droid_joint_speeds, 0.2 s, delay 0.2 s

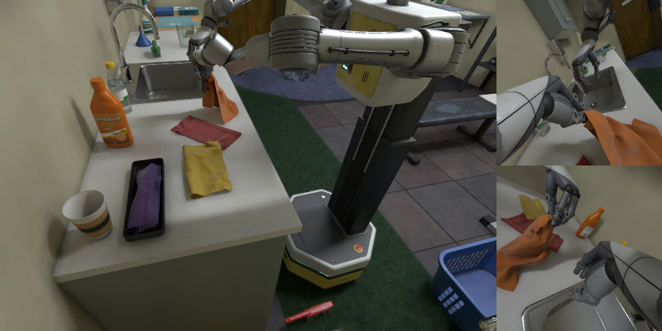R joints 62 97 -70 109 112 -36 -21, 601 -456 1082, 6 6 -100, 78 62 9, 28, tips 15 28 134, 25 72 136, 6 73 135, -11 73 131. L joints 96 20 -98 89 55 -10 55, 610 -278 1096, 0 -37 -93, -34 87 -35, 0, tips 17 -44 136, 25 -57 137, 6 -54 135, -11 -51 131. Torso joints 792. Base. Camera 738 733 1505, -23 -72 -66, -96 28 3

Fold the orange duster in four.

[0.00, 0.00, 0.00, 0.00, 0.00, 0.00, 0.00, 0.72, 0.000, 0.000, 0.000, 0.000, 0.000, 0.000, 0.000, 0.000, 0.000, 0.000, 0.000, 0.000, 0.14, 0.09, 0.21, 0.15, 0.12, -0.50, 0.49, 1.00, 0.000, 0.000, 0.000, 0.000, 0.000, 0.000, 0.000, 0.000, 0.000, 0.000, 0.000, 0.000, 0.000, 0.000, 0.000, 0.00]
